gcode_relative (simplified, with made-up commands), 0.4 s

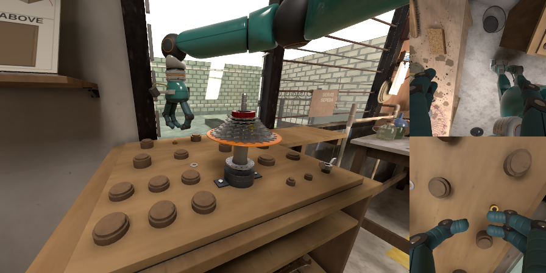R 616 -199 75, -1 0 -100, 97 26 -1, 24, tips 0 -21 129, 12 20 130, -12 20 130. L 301 367 361, 0 0 -100, 0 -100 0, 126, tips 0 75 145, 12 -74 147, -12 -74 147. Base. Head -30 16. Camera 180 -47 179, 83 -48 -27, -50 -87 0

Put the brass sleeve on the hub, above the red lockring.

T1 G91 G1 X28.1 Y4.0 Z-20.7 A0.2 B-0.2 C0.5 S24.2
